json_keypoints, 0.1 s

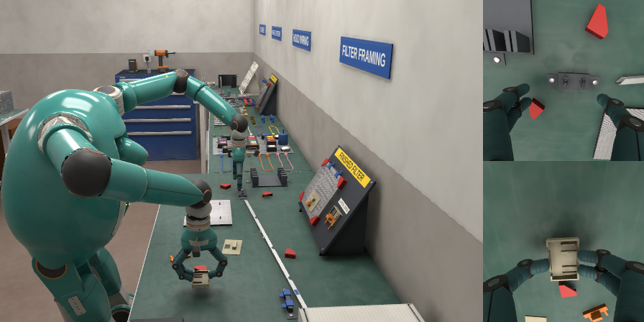R 368 -348 35, 1 1 -100, -100 2 -1, 37, tips 0 -27 130, 12 27 131, -12 27 131. L 504 326 50, -1 0 -100, 0 -100 0, 102, tips 0 61 146, 12 -59 147, -12 -57 147. Base. Camera 410 -1377 676, 6 95 -30, 100 -6 0
{"right": {"points": [366.8, -348.5, 154.6, 396.4, -348.4, 34.9, 339.9, -347.5, 34.3], "thumb": [0.0, -27.1, 129.8], "index": [11.5, 26.5, 130.5], "middle": [-11.5, 26.5, 130.5]}, "left": {"points": [504.6, 325.1, 170.3, 503.6, 264.7, 50.0, 503.5, 386.6, 50.5], "thumb": [0.0, 60.8, 145.6], "index": [11.5, -58.9, 146.7], "middle": [-11.5, -57.5, 146.5]}, "base": [0.0, 0.0, 0.000]}

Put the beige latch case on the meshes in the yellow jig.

{"right": {"points": [363.9, -311.6, 157.6, 385.4, -305.6, 37.9, 344.8, -315.8, 37.4], "thumb": [0.0, -17.1, 124.8], "index": [11.5, 18.5, 127.5], "middle": [-11.5, 18.5, 127.5]}, "left": {"points": [504.6, 325.3, 170.0, 503.5, 272.7, 49.8, 503.5, 379.0, 50.3], "thumb": [0.0, 54.8, 145.6], "index": [11.5, -46.9, 146.7], "middle": [-11.5, -45.5, 146.5]}, "base": [0.0, 0.1, 0.000]}
